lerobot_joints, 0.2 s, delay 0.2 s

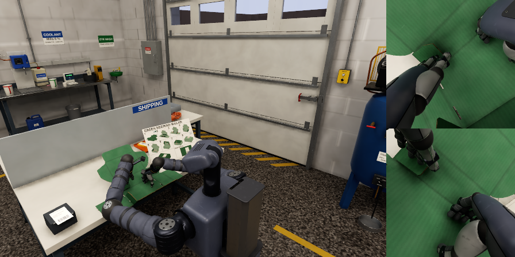R joints 70 22 -63 85 39 -83 52, 654 -74 817, 1 1 -100, 100 3 1, 53, tips 14 14 124, 21 81 125, 4 84 125, -13 85 121, -28 87 109. L joints 83 15 -67 68 64 -96 42, 624 63 862, -37 4 -93, -93 8 37, 29, tips 56 -104 74, 27 -144 97, 4 -153 102, -17 -145 97, -40 -123 85. Torso joints 527. Base. Camera -471 621 1739, 65 -65 -38, -71 -70 -2
{"right_j1.pos": 69.7, "right_j2.pos": 21.6, "right_j3.pos": -62.7, "right_j4.pos": 85.0, "right_j5.pos": 39.3, "right_j6.pos": -83.3, "right_j7.pos": 51.7, "right_grip.pos": 55, "right_thumb_x.pos": 14.4, "right_thumb_y.pos": 14.4, "right_thumb_z.pos": 123.7, "right_index_x.pos": 20.7, "right_index_y.pos": 80.8, "right_index_z.pos": 125.2, "right_middle_x.pos": 4.2, "right_middle_y.pos": 83.7, "right_middle_z.pos": 124.8, "right_ring_x.pos": -12.6, "right_ring_y.pos": 85.2, "right_ring_z.pos": 121.3, "right_little_x.pos": -28.0, "right_little_y.pos": 86.9, "right_little_z.pos": 109.3, "left_j1.pos": 82.9, "left_j2.pos": 14.8, "left_j3.pos": -66.7, "left_j4.pos": 67.6, "left_j5.pos": 64.2, "left_j6.pos": -96.0, "left_j7.pos": 42.0, "left_grip.pos": 30, "left_thumb_x.pos": 55.8, "left_thumb_y.pos": -104.0, "left_thumb_z.pos": 73.9, "left_index_x.pos": 27.4, "left_index_y.pos": -143.5, "left_index_z.pos": 96.7, "left_middle_x.pos": 3.6, "left_middle_y.pos": -152.7, "left_middle_z.pos": 102.4, "left_ring_x.pos": -17.5, "left_ring_y.pos": -145.1, "left_ring_z.pos": 97.1, "left_little_x.pos": -40.3, "left_little_y.pos": -123.0, "left_little_z.pos": 85.0, "t1.pos": 527.4, "forward.pos": 0.0, "left.pos": 0.0, "turn_left.pos": 0.0}

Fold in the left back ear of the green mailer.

{"right_j1.pos": 69.0, "right_j2.pos": 21.6, "right_j3.pos": -63.2, "right_j4.pos": 84.6, "right_j5.pos": 38.9, "right_j6.pos": -82.8, "right_j7.pos": 51.7, "right_grip.pos": 60, "right_thumb_x.pos": 14.6, "right_thumb_y.pos": 11.6, "right_thumb_z.pos": 124.7, "right_index_x.pos": 20.7, "right_index_y.pos": 83.0, "right_index_z.pos": 125.7, "right_middle_x.pos": 4.2, "right_middle_y.pos": 84.1, "right_middle_z.pos": 124.9, "right_ring_x.pos": -12.7, "right_ring_y.pos": 85.8, "right_ring_z.pos": 121.3, "right_little_x.pos": -28.0, "right_little_y.pos": 87.0, "right_little_z.pos": 109.3, "left_j1.pos": 82.9, "left_j2.pos": 14.2, "left_j3.pos": -66.8, "left_j4.pos": 66.1, "left_j5.pos": 64.1, "left_j6.pos": -95.5, "left_j7.pos": 41.1, "left_grip.pos": 30, "left_thumb_x.pos": 55.8, "left_thumb_y.pos": -104.0, "left_thumb_z.pos": 73.9, "left_index_x.pos": 27.6, "left_index_y.pos": -143.3, "left_index_z.pos": 96.3, "left_middle_x.pos": 5.7, "left_middle_y.pos": -153.7, "left_middle_z.pos": 102.0, "left_ring_x.pos": -18.1, "left_ring_y.pos": -144.4, "left_ring_z.pos": 97.3, "left_little_x.pos": -40.4, "left_little_y.pos": -122.9, "left_little_z.pos": 85.1, "t1.pos": 526.8, "forward.pos": 0.2, "left.pos": 0.0, "turn_left.pos": 0.0}
